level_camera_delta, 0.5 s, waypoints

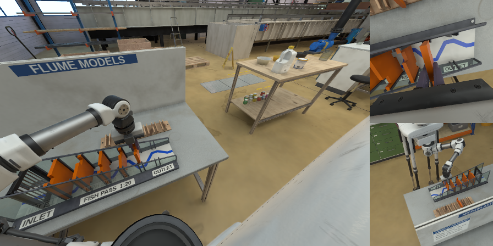R -225 456 341, 0 100 1, 92 0 40, 11. Base. Camera 591, 0 67 74, 100 0 0

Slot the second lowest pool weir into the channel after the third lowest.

R500564500500500500489
